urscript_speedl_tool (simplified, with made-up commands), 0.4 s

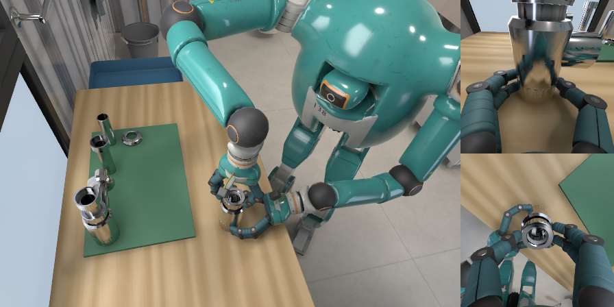R 56 616 373, -2 100 0, -91 -2 42, 48, tips 0 -33 146, 12 32 147, -12 32 147. L 64 723 376, -95 27 -15, -16 1 99, 54, tips 0 36 145, 12 -36 146, -12 -35 146. Base. Camera 1508, 6 77 63, 100 -7 0

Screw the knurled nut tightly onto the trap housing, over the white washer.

right: speedl(in_tool([0.001, 0.001, 0.000, -0.01, -0.01, 0.46]), a=5)
right: rq_move(172)
right: set_thumb([0.000, 0.007, -0.003])
right: set_index([0.000, -0.011, 0.000])
right: set_middle([0.000, -0.004, -0.001])
left: speedl(in_tool([0.000, 0.000, 0.000, 0.00, 0.00, 0.00]), a=5)
left: rq_move(176)
left: set_thumb([0.000, 0.000, 0.000])
left: set_index([0.000, 0.000, 0.000])
left: set_middle([0.000, 0.000, 0.000])
set_base([0.000, 0.000, 0.000])
